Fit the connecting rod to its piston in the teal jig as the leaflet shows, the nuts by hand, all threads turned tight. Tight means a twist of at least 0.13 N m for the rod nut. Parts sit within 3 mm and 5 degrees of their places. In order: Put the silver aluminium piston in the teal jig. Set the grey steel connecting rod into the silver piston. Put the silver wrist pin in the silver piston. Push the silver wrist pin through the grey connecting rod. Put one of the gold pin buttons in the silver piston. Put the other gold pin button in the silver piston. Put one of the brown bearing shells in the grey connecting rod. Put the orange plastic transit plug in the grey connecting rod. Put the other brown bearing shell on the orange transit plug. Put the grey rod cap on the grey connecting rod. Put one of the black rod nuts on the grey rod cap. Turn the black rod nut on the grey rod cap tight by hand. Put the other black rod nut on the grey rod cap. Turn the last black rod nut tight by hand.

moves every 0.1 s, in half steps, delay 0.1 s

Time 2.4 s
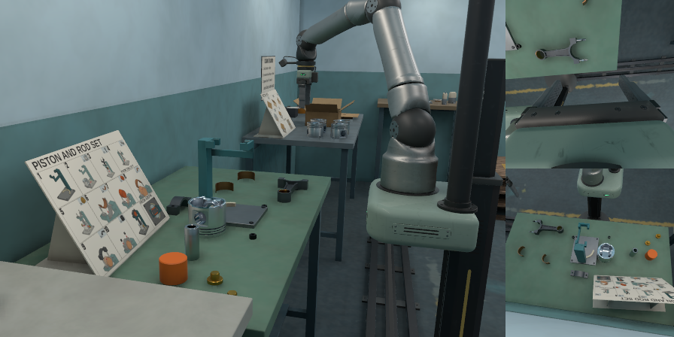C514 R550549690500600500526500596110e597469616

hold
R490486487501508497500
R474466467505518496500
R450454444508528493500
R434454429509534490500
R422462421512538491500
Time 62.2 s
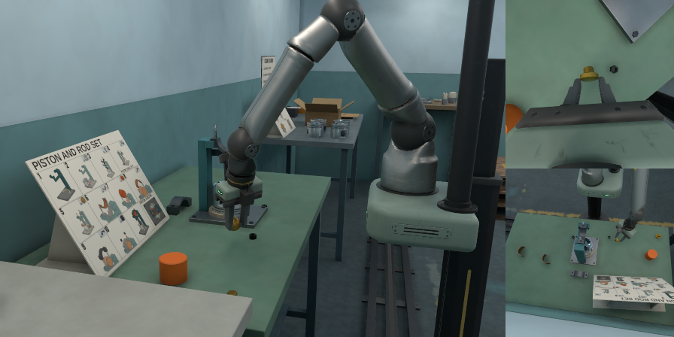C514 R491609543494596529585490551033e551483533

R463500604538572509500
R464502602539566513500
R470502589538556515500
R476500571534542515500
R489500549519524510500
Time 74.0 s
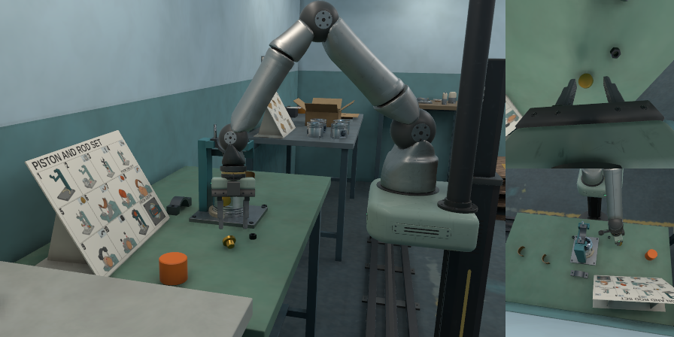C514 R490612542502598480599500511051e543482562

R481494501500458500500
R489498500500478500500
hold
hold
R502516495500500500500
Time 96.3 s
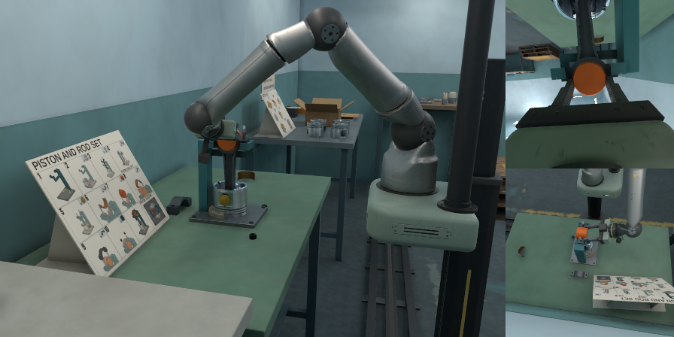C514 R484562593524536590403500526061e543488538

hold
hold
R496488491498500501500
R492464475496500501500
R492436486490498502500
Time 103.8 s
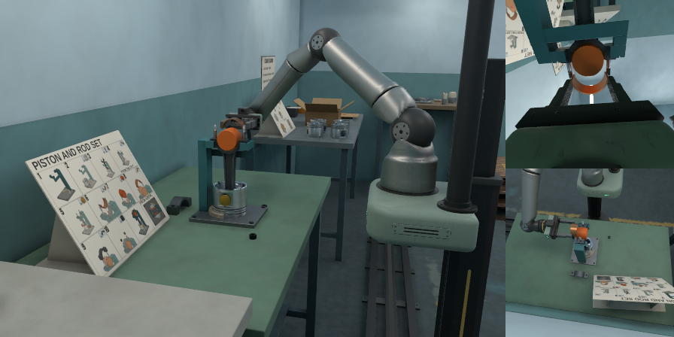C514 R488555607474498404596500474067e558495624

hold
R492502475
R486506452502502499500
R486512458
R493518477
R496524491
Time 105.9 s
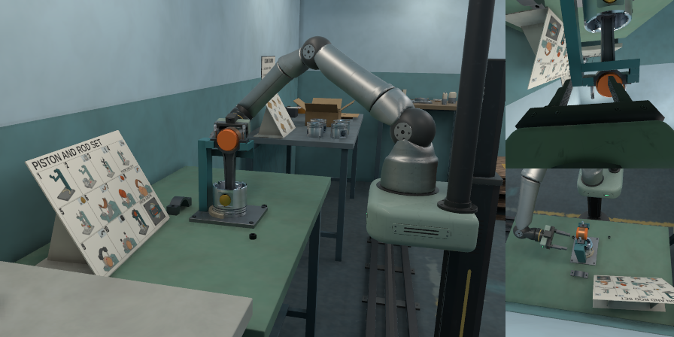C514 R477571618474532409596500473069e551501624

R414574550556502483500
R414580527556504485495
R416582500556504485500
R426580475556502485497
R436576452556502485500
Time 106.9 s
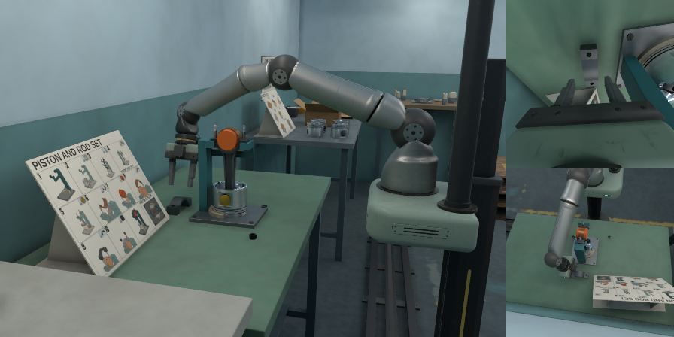C514 R445605614491595470595500470056e525515593

hold
hold
hold
R501520491
R500540483502500499500
R498548484
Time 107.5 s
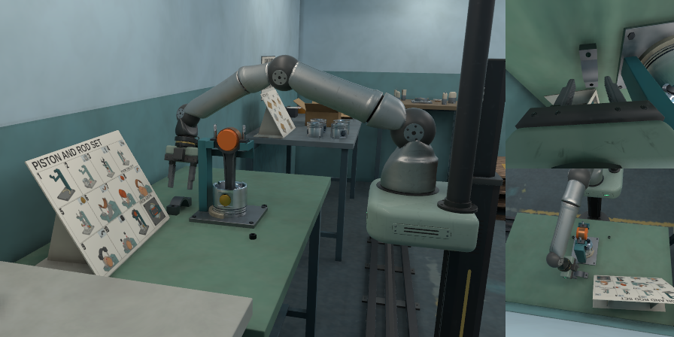C514 R445608612491595470595500470056e524515592

R498540488
R498524494
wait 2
R500500500500500500460
R500500500500500500460
R500500500500500500460
hold
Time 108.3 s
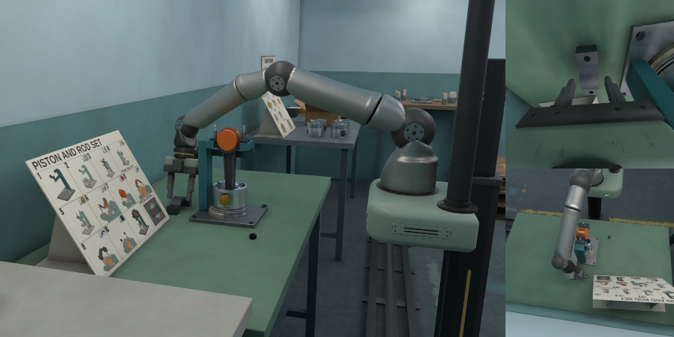C514 R445615610491595471595500470056e523519591

hold
R500500500500500500460
R500500500500500500490
R500500500500500500490
R500500500498500501490
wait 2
R501472513500494500500
R501442530503484501500
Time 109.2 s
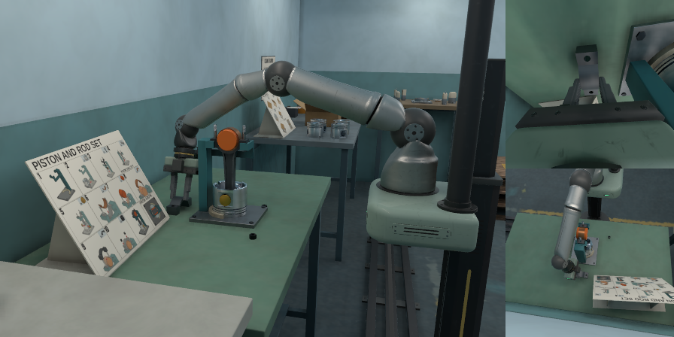C514 R445615610491595471595500470034e523519591

R502420561507468502500
R510414586510454503500
R523412592507450502500
R536404582507448502500
R550402567506448500500
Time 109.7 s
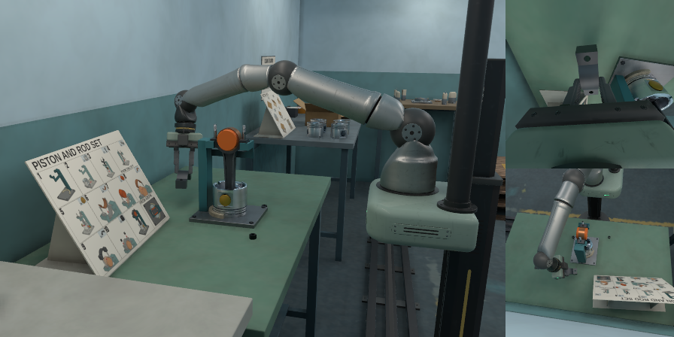C514 R448595628499597475600502503034e526519600

R562400549506448500500
R575400527504446499500
R583400504501446497500
R586406479500448496500e549396455
R584410457500446496500e555398442
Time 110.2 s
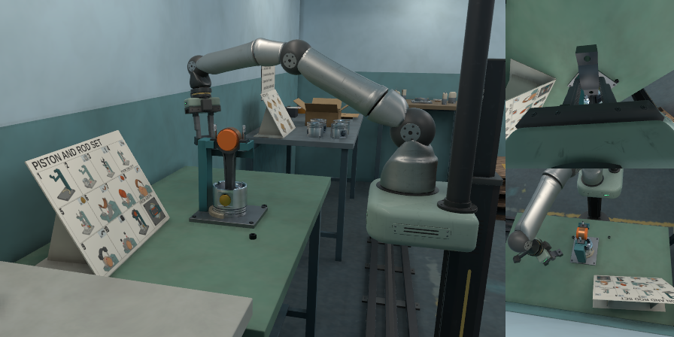C514 R466568639511598482586500552034e535501601

R575418432498446494500
R565428414498448494500
R551438399495448493500
R536446389495448491500
R520462402495456493500
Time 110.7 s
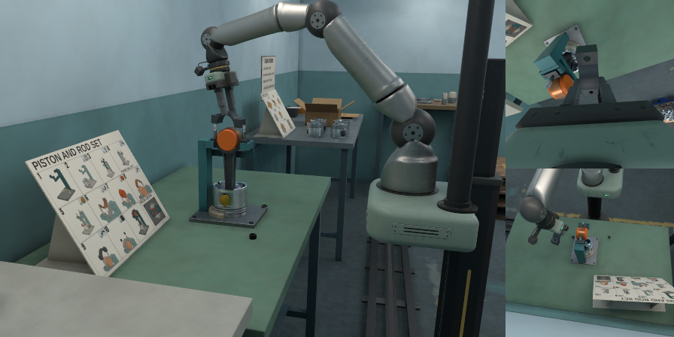C514 R484549623521597488554498584034e551477585

R508476422494468496500
R502488456497482497500
R500496483
hold
hold
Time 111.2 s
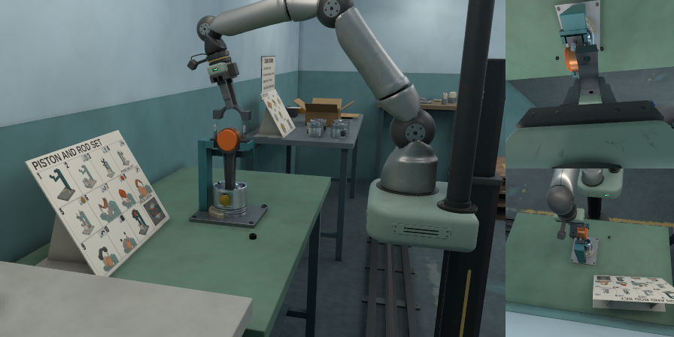C514 R488542604529595493526500597034e555473578

R495500481
R490504463497500499500
R491510465
R495516481
R498520494
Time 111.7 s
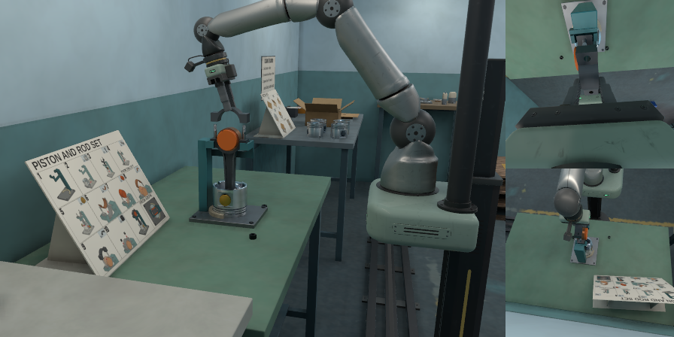C514 R486543598529595491526501597034e555473577

R499524498
R500528500
R500530500
R500532500
R500530500
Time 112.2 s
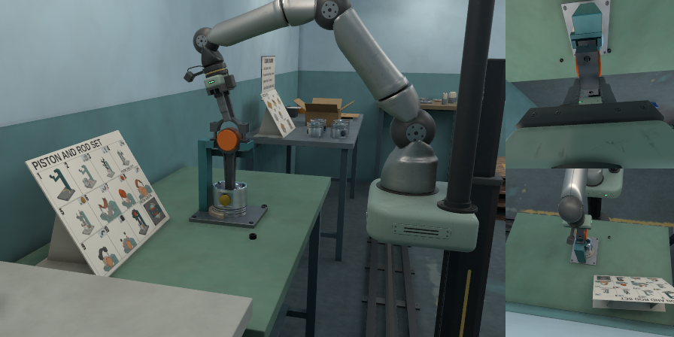C514 R486551597529595491526501597034e553474577

R500518500
hold
R500500500
hold
R500502500500500500516
hold
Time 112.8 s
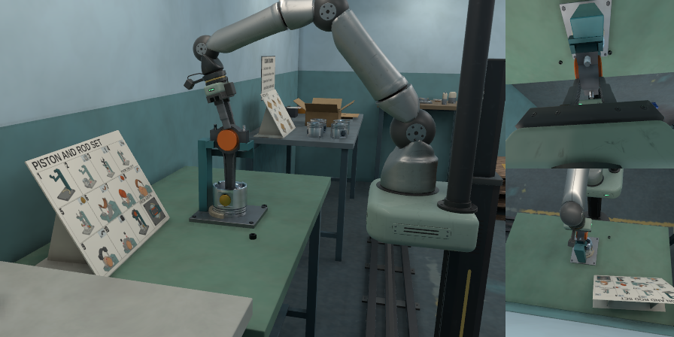C514 R486555597529595491526501597034e552475577

hold
hold
R499494498
R495466493499496503500
R493440483498490505500
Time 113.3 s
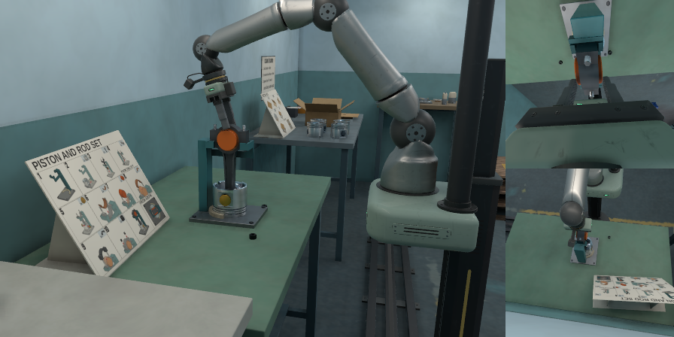C514 R486554597529595491526501597050e552475577

R513448446497476508500
R533476408494464511496
R545516395492458514500
R543552402492456514496
R538578415494458513500
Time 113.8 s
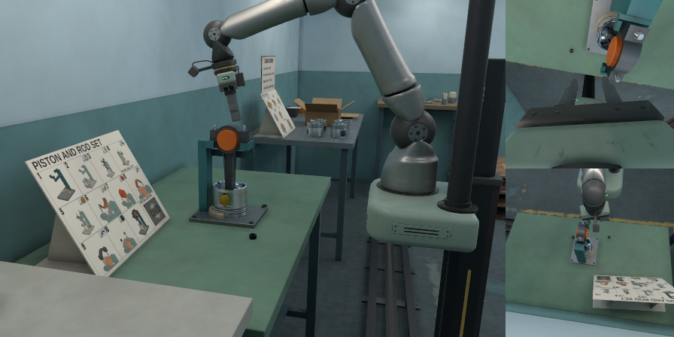C514 R492549577522597494496507600042e564466571

R534594427495458515496
R528606440497458514500
R524612450496458512495
R517618457498456511500
R515622466499456513500
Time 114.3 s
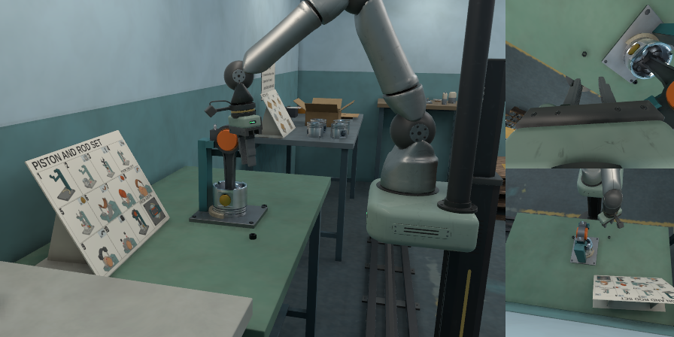C514 R501578559511599497455508589033e568465566

R511622472499458513500
R508620477501460513500
R506602483502464510500
R503576490501474508500
R501540497500486504500
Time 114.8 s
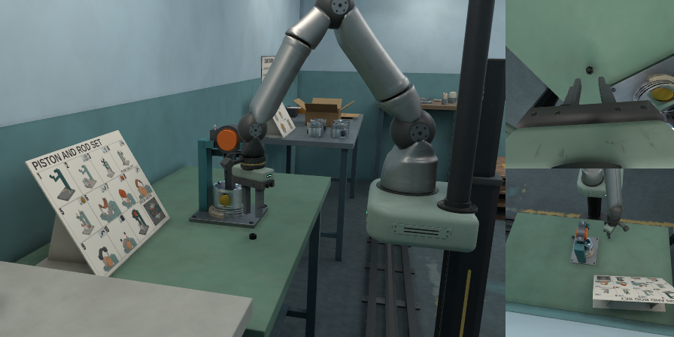C514 R503609552501600500425501566033e553474564

hold
R500500500
hold
R498504501
R498520501502496499500
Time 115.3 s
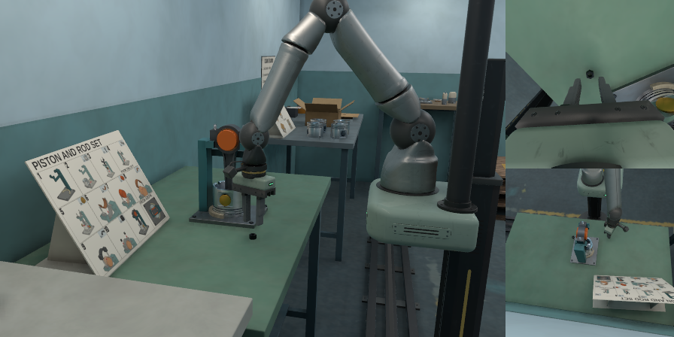C514 R503612552500600500422500563033e549476563

R498536501502492499500
R499542498
R500538500
R500524500
hold
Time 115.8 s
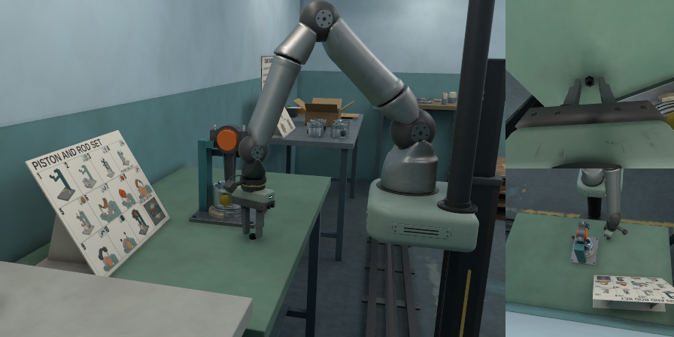C514 R503621552500600500420500560033e543482562

hold
R500500500500500500467
hold
hold
hold
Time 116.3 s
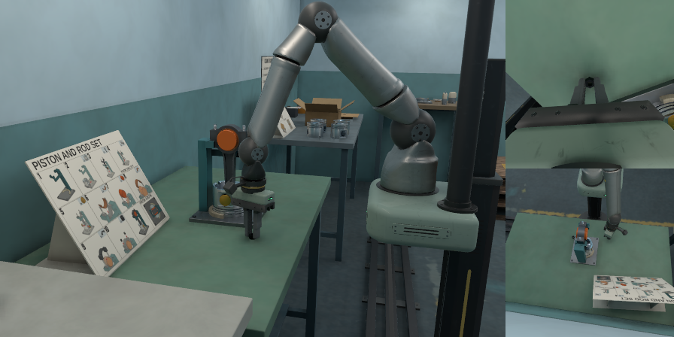C514 R503622552500600500420500560016e543482562

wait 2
R499466503500490500500
R500428506500478500500
R499400515500458500500
R497386525500438500500
R497380536500428500500e582446541
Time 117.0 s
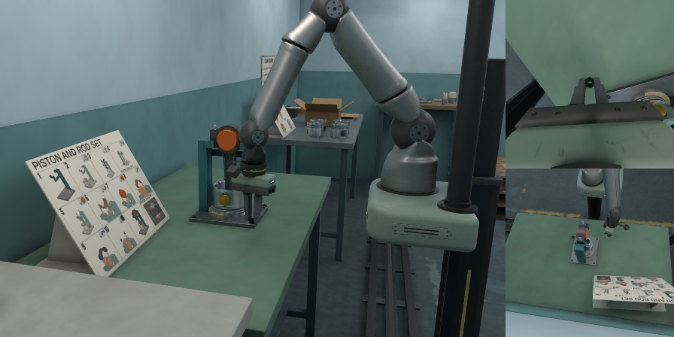C514 R503608554500600501410500544016e552474567

R497380542500426500500
R495384547499426498500
R492388557499426498500
R493394565500428500500
R493398571500428500500
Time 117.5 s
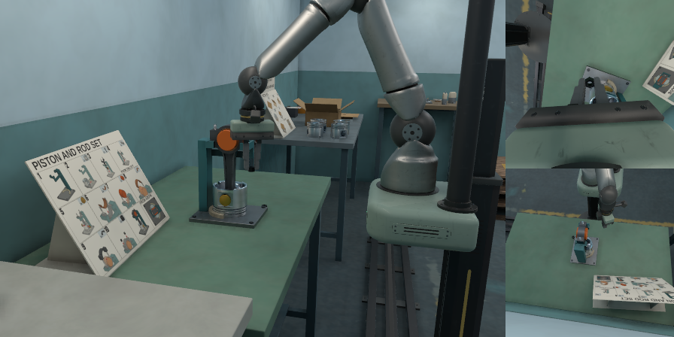C514 R502575566500600500403500476016e574462576

R490404579500426500500
R488416586502428499500
R493442580502440499500
R494466567500454500500
R496486538500474500500
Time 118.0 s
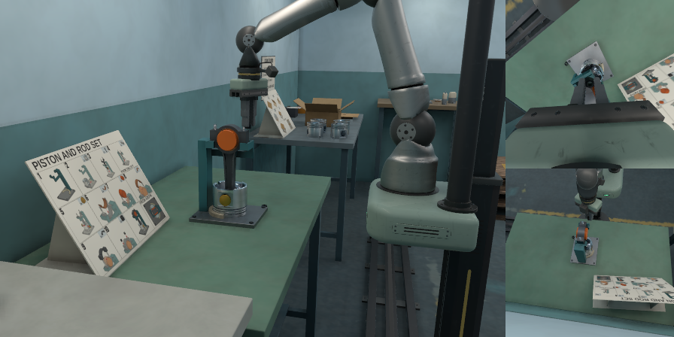C514 R499551588500600500438500421016e584459580

R498498511500492500500
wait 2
R500500500
hold
R495502504
R486506508502500499500
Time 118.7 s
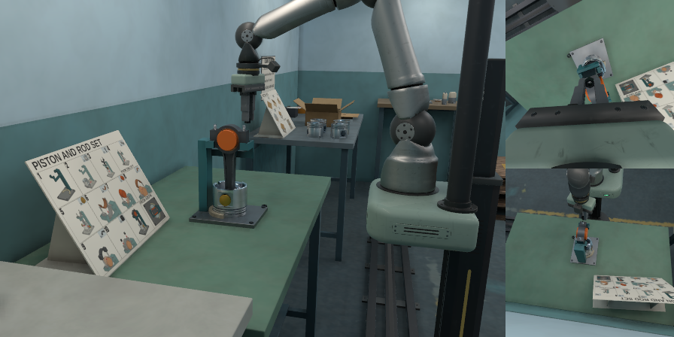C514 R499549593500600500448500415016e583460581

R484512508
R491514505501500502500
R499514503
R500516500
R498514501
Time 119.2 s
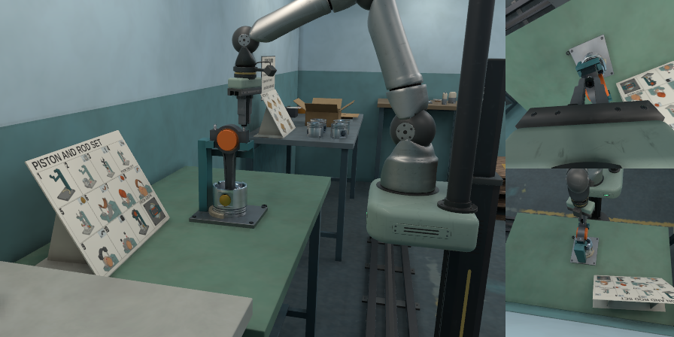C514 R496552594499600501448500415016e581461583

hold
hold
R500502500500548500500
R500502500500596500500
R499502498500612500500
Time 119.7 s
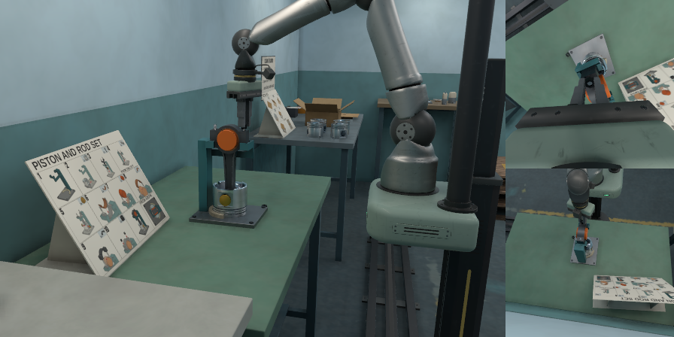C514 R496554594499600501436500423016e580461583

R498502501500614500500
R498502501500614500500
R500502500500614500500
R500502500500614500500
R498502501500614500500
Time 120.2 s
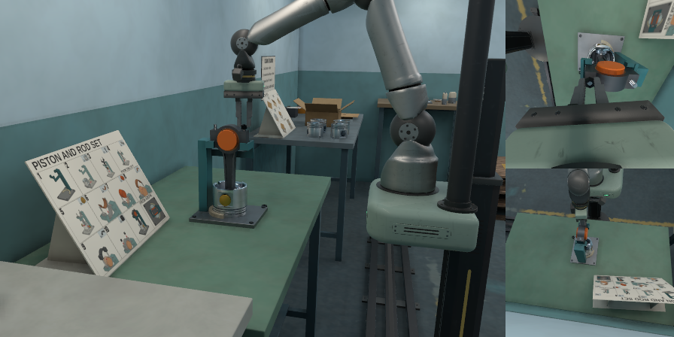C514 R496554594501600501402500521016e579461580

R498502501500614500500
R500502500498614501500
R500502500498614501500
R498502501500614500500
R498502501500614500500
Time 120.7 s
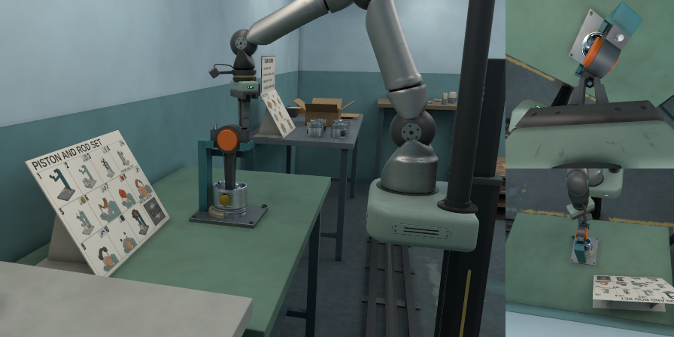C514 R496554594501600500475501597016e578461577

R500502500500614500500
R500502500500614500500
R500502500500614500500
R500502500498614501500
R500502500499614503500
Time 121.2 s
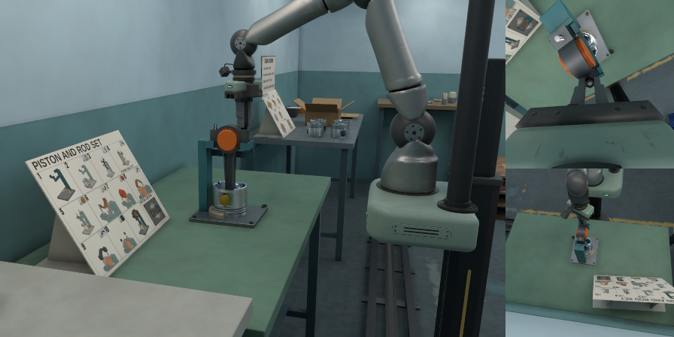C514 R496554595501600500575500566016e577461574

R500502500501614502500
R500502500500614500500
R500502500500614500500
R499502498500614500500
R499502498501614502500
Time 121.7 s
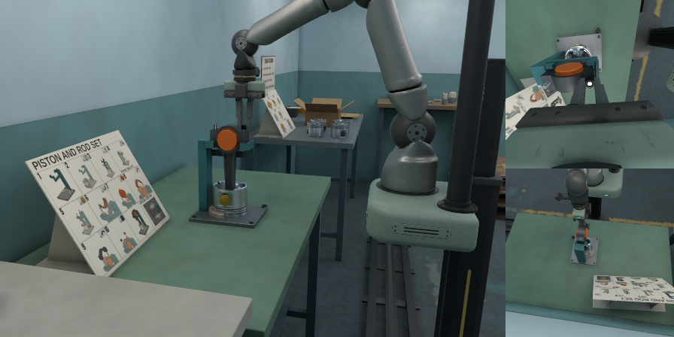C514 R496554595500600499593500463016e577461572

R499502498501606502500
R500502500498564501500
R500502500498522501510
R500500500
hold
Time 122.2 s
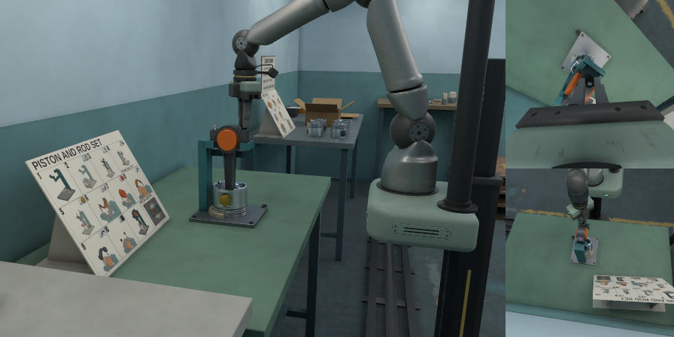C514 R496554595499600500545500410021e577461570

hold
R500498500500490500500
R500498500500450500500
R498498501500408500500
R498498501500392500500
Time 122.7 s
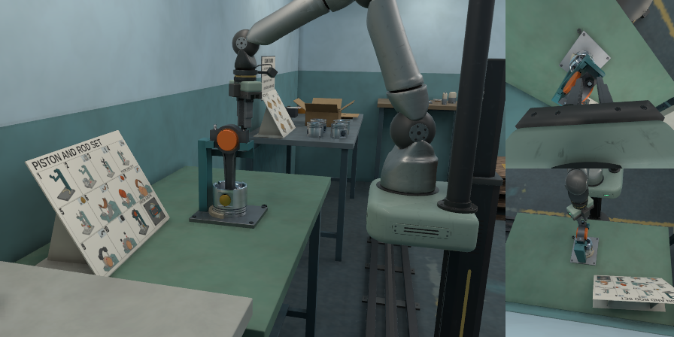C514 R496554594499600499559500419026e577461570

R500500500500388500500
R500500500500386500500
R498500501500386500500
R498500501500388500500
R500500500500388500500
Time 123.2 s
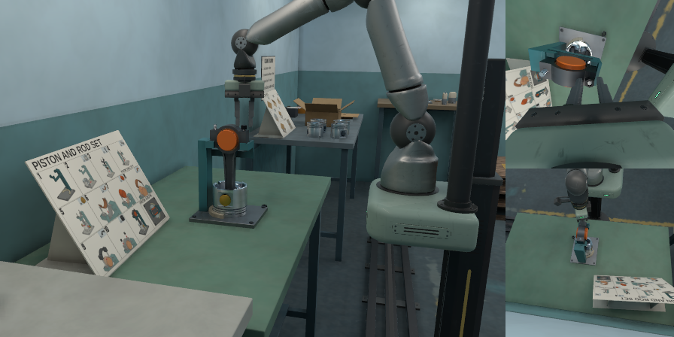C514 R496554595500600499600500503026e577461573

R499500498500386500500
R499500498500386500500
R500502500500388500500
R500502500500388500500
R500500500500386500500
